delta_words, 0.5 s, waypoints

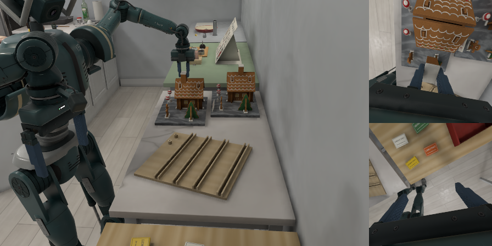R -257 337 537, 0 100 0, -38 0 -93, 110. L -22 496 1490, 0 100 0, 99 0 -17, 28. Base. Camera 722, -2 46 89, 100 4 0

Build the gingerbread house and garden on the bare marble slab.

R right 0 L right 25 up 3 away 96 ccw 4 close 28 B500500500
